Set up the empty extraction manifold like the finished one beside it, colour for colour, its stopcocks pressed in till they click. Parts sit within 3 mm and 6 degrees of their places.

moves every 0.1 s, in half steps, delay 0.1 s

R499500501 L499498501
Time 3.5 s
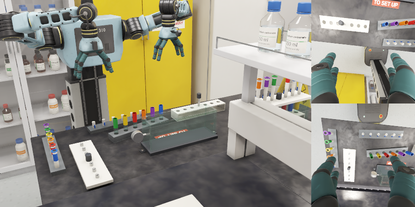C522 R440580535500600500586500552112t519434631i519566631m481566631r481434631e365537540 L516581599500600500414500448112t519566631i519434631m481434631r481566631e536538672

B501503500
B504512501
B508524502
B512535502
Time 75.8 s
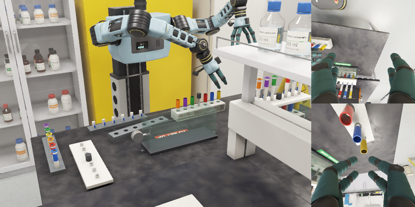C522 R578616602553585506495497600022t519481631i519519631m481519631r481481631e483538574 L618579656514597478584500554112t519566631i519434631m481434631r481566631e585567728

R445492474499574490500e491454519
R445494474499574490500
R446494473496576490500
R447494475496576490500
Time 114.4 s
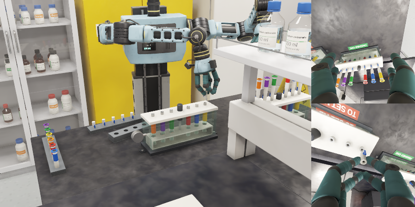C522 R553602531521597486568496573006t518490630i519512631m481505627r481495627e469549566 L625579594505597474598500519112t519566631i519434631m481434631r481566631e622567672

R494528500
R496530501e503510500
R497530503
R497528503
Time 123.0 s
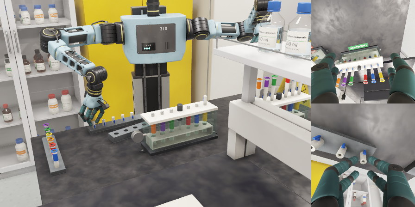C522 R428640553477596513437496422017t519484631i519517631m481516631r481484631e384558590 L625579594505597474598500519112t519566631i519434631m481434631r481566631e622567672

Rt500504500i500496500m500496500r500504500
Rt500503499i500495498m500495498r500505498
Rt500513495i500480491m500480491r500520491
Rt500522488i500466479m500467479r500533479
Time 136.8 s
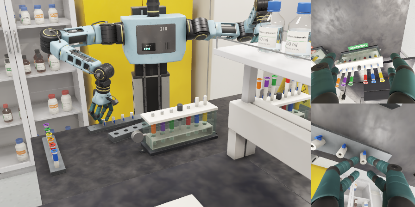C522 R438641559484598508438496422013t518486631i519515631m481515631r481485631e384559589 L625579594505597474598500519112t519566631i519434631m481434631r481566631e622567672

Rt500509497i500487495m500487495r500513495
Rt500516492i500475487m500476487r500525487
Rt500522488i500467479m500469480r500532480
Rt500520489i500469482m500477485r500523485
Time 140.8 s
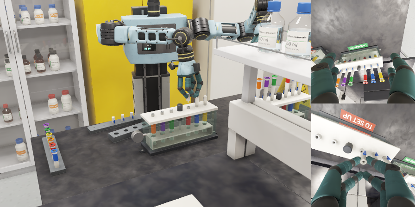C522 R535602523515598491569496573006t519489630i519512631m481505628r481495628e457549562 L625579594505597474598500519112t519566631i519434631m481434631r481566631e622567672

Ri502476487
Rt500515493i502474486m500483490r500518490
R499500501t500516492i502473485m500482489r500519489
R497506500499498501500i502473485
R496512498i502473485
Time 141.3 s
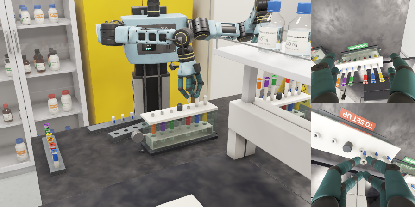C522 R535602523516598490568496573006t519489630i519512630m481505628r481495628e457549562 L625579594505597474598500519112t519566631i519434631m481434631r481566631e622567672

R496522498i502473485r500518489
R496528498t500516493i502473485
R497532500i502473485
R496532501i502473485
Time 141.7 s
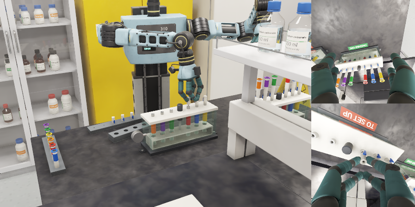C522 R535606523515598490567497574006t519489630i519512630m481505628r481495628e457550562 L625579594505597474598500519112t519566631i519434631m481434631r481566631e622567672

R497528503i502474485
R497528503i502475486m500483490r500518490
R499528501t500516493i502475486
R499524501t500517492m500482489r500518489
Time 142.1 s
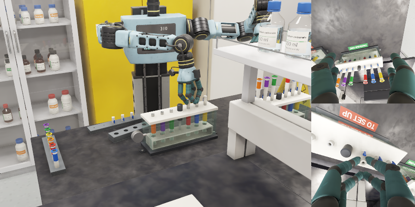C522 R535608523515598490567498574006t518489630i519511630m481505628r481495628e457552561 L625579594505597474598500519112t519566631i519434631m481434631r481566631e622567672

R499510501t500519491i500473485m500480488r500521487
R499500501t500520489i500470483m500477485r500523485e500494500
R499496501499500499500t501522488i500468481m500475483r500525483
hold
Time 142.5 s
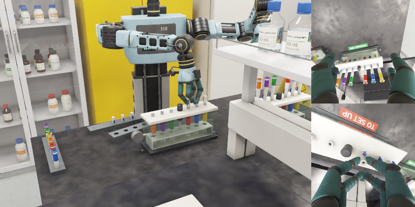C522 R535608523514598490567497574006t518489630i519511630m481505628r481495628e458552561 L625580594505597474598500519112t519566631i519434631m481434631r481566631e622567672

Ri500468480
hold
hold
Rt500521489i500468481m500476484r500524484
Rt500511495i500483492m500487493r500513493
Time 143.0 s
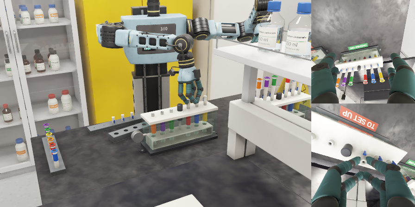C522 R535608523515598490567498574006t519490630i519512630m481505628r481495628e457551561 L625579594505597474598500519112t519566631i519434631m481434631r481566631e622567672

Rt500501500i500500499m500499500r500501500
Rt500498500i500502500m500502500r500498500
Rt500496500i500504500m500504500r500496500
Ri500504500
Ri500503500m500503500r500497500
Rt500499500i500501500m500504500r500496500
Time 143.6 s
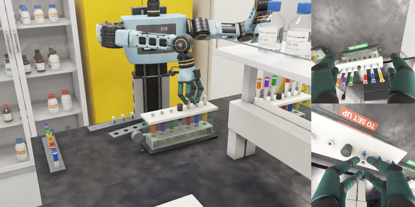C522 R535608523515598490567498574015t519485630i519516630m481509628r481491629e457551561 L625579594505597474598500519112t519566631i519434631m481434631r481566631e622567672

Rt500498500m500506501r500494501
Rt500498501i500501501m500506502r500494502
Rt500498501m500506502r500495502
Rr500496502
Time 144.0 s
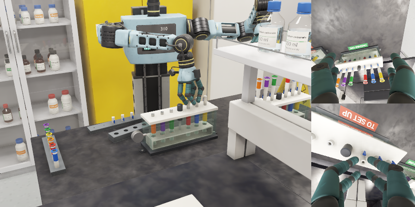C522 R535608523515598490567498574018t519483631i519517630m481514630r481485630e457551561 L625579594505597474598500519112t519566631i519434631m481434631r481566631e622567672

Rt500499500m500503501r500497501
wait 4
R496498501
hold
hold
hold
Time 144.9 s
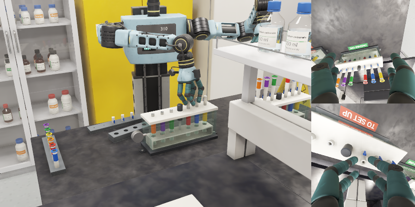C522 R535608523515598489567498574020t519482631i519518631m481518631r481482631e457551561 L625579594505597474598500519112t519566631i519434631m481434631r481566631e622567672

R497480503
R497462503500502500500
R491448505500506500500
R481446509500516500500
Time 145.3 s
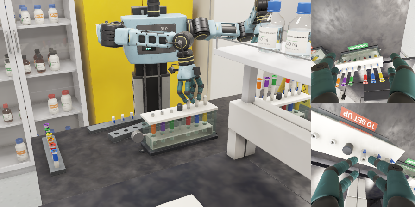C522 R535604523515598489568497573020t519482631i519518631m481518631r481482631e457550561 L625579594505597474598500519112t519566631i519434631m481434631r481566631e622567672

R461464514500534500500
R442488520500554500500e448476496
R429508523500568500500e435480497
R424520526501574499500e438484497
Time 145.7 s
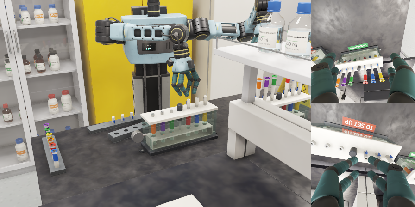C522 R529599525513598486581498558020t519482631i519518631m481518631r481482631e452546561 L625579594505597474598500519112t519566631i519434631m481434631r481566631e622567672

R425522527501576499500
R428524527503578500500
R428524527501578501500
R431524528501578501500
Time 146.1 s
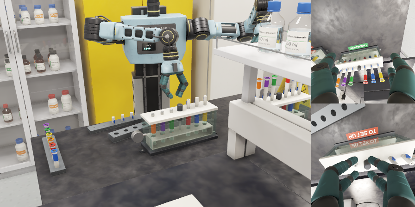C522 R517603529506598482598497518020t519482631i519518631m481518631r481482631e441544561 L625579594505597474598500519112t519566631i519434631m481434631r481566631e622567672

R431524528500578500500
R432522529501578499500e462494505
R433522531501578499500e463492507
R436522531501578499500
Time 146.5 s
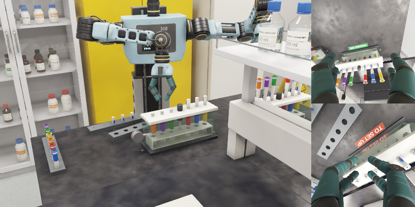C522 R505607533498598481597497475020t519482631i519518631m481518631r481482631e433543561 L625579594505597474598500519112t519566631i519434631m481434631r481566631e622567672

R436520531500578500500
R437520532500578500500
R437520532500580500500
R439522534500580500500e471504507
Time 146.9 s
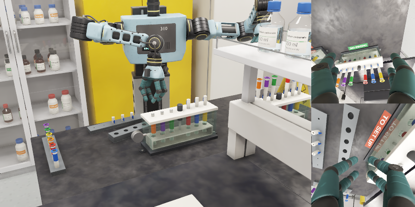C522 R495610538491598484576496436020t519482631i519518631m481518631r481482631e427543563 L625579594505597474598500519112t519566631i519434631m481434631r481566631e622567672

R442522534500578500500e470500508
R443520535500578500500e468502510
R443520535501578499500e467504511
R444520534500578500500
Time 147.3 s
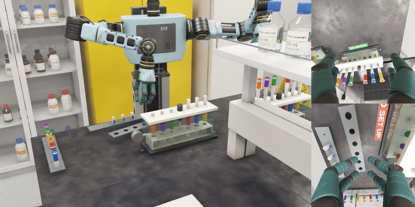C522 R486614543485598489541496409020t519482631i519518631m481518631r481482631e421543564 L625579594505597474598500519112t519566631i519434631m481434631r481566631e622567672

R444520534500578500500
R446520535500578500500
R447522537500578500500
R449522536500578500500
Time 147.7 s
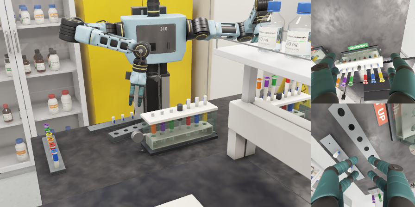C522 R477618548482598496498496400020t519482631i519518631m481518631r481482631e415544566 L625579594505597474598500519112t519566631i519434631m481434631r481566631e622567672

R449522536500578500500e458510519
R450522537500578500500e458508522
R450522537500578500500e453508526
R449522536500578500500
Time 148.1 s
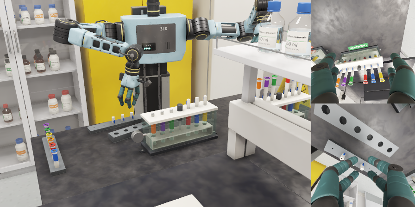C522 R469621554483598504455496411020t519482631i519518631m481518631r481482631e408546569 L625579594505597474598500519112t519566631i519434631m481434631r481566631e622567672

R449522536500578500500
R449524536500578500500
R449526536500578500500
R447526534501576501500
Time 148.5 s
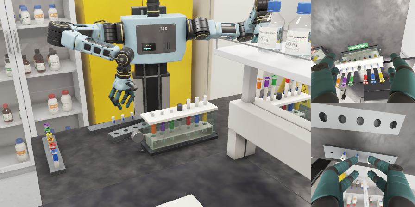C522 R461625560486598511421496439020t519482631i519518631m481518631r481482631e399549575 L625579594505597474598500519112t519566631i519434631m481434631r481566631e622567672

R447528534501574501500
R452530530500568500500
R462530524500554500500e468514537
R475528517500538500500
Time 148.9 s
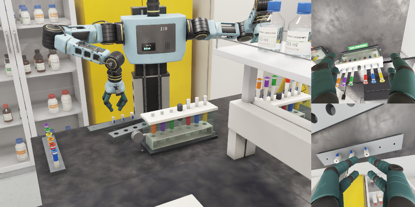C522 R453630565492598515403496475020t519482631i519518631m481518631r481482631e390553582 L625579594505597474598500519112t519566631i519434631m481434631r481566631e622567672

R487518509
hold
hold
R497500503
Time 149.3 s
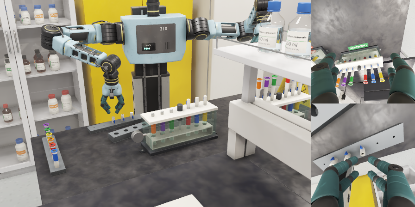C522 R450633566493598517401496487020t519482631i519518631m481518631r481482631e387554586 L625579594505597474598500519112t519566631i519434631m481434631r481566631e622567672

hold
hold
R499516501500502500500
R499532501
R499542501
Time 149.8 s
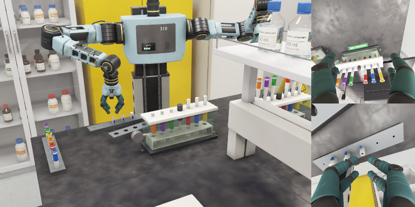C522 R450633566493598517401496488020t519482631i519518631m481518631r481482631e387554586 L625579594505597474598500519112t519566631i519434631m481434631r481566631e622567672

R500540500
R499528501
hold
hold
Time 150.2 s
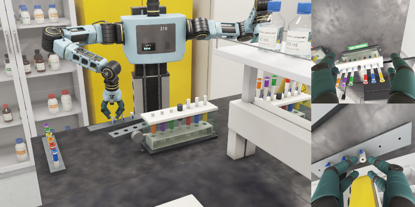C522 R450640566493598517401495488020t519482631i519518631m481518631r481482631e389556584 L625579594505597474598500519112t519566631i519434631m481434631r481566631e622567672

R500502503
hold
hold
Rt500505500i500495500m500496500r500505500
hold
